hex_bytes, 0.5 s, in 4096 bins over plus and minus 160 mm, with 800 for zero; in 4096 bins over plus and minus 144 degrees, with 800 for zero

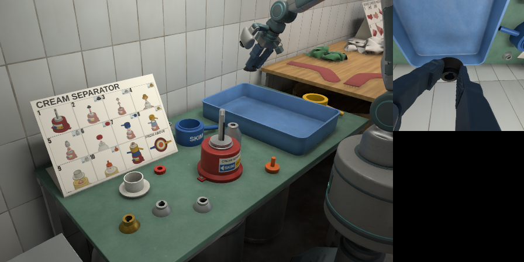R 225 393 1313, -39 88 26, -82 -21 -53, 28. Base. Camera 637, 0 47 88, 100 0 0

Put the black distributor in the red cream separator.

BACD4E6787E28167A5CC4800800800
